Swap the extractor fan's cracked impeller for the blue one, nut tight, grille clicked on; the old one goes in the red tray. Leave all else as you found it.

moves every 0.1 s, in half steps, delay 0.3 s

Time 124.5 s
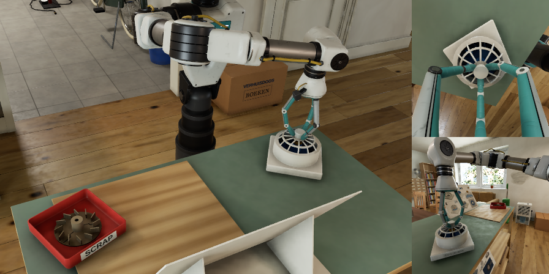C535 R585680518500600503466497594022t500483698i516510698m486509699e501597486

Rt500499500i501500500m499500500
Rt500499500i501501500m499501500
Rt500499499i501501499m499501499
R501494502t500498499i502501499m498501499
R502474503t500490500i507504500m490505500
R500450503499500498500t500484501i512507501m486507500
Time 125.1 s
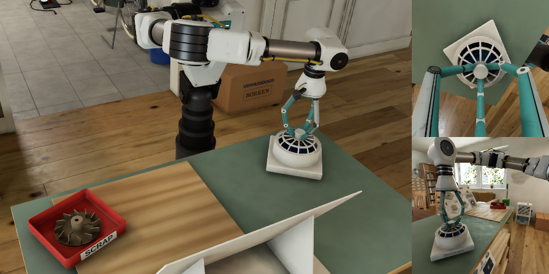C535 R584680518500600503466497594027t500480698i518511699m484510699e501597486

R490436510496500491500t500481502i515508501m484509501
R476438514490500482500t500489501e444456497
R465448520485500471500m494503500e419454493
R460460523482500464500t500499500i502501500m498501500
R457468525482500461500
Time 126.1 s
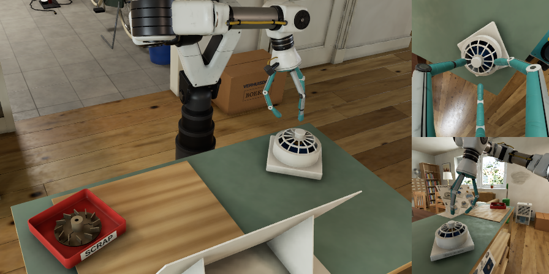C535 R575663522534593487470524592070t500459699i535520699m464521700e476583486

R458476524481500462500
R463478524482500464500e438476516
R473482521485500471500e452426546
R481486515491500480500e460386579
R490490510e473404573
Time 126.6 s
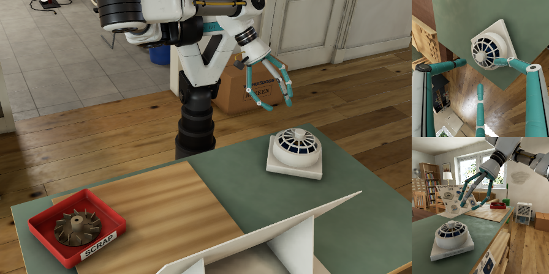C535 R567656526561575474481545587070t500459699i535520699m464521700e460579488

Re480452541
hold
hold
R501498502
hold
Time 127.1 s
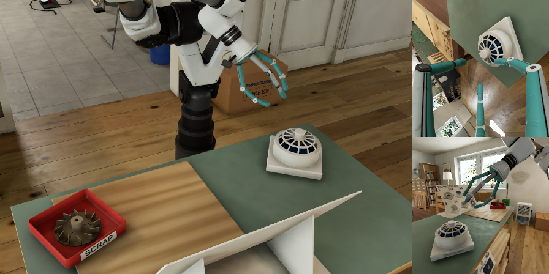C535 R565654527567568471485550585070t500459699i535520699m464521700e455562500

hold
hold
hold
hold
hold
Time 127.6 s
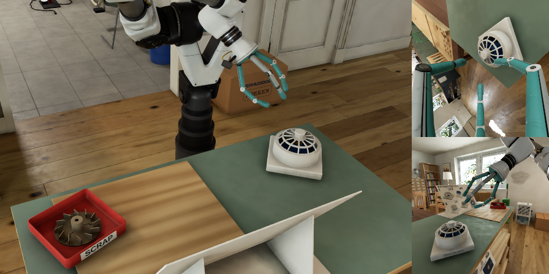C535 R565654527567568472485550585070t500459699i535520699m464521700e455563500

hold
hold
hold
hold
hold
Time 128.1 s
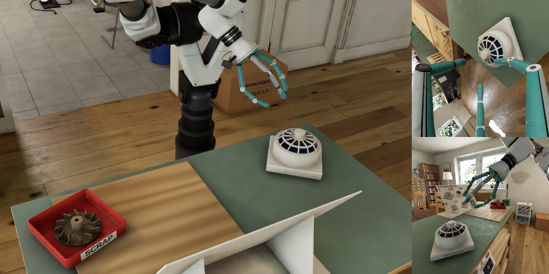C535 R565654527567568472485550585070t500459699i535520699m464521700e455563500

done
